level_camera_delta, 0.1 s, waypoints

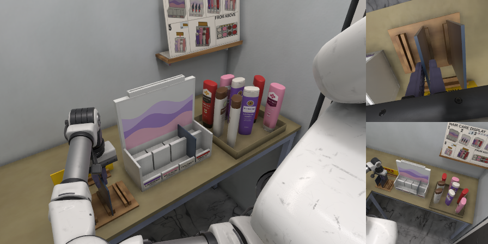R -245 590 543, 0 100 2, -81 1 -59, 10. Base. Camera 701, 0 57 82, 100 0 0

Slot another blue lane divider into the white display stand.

R500501500499500500497
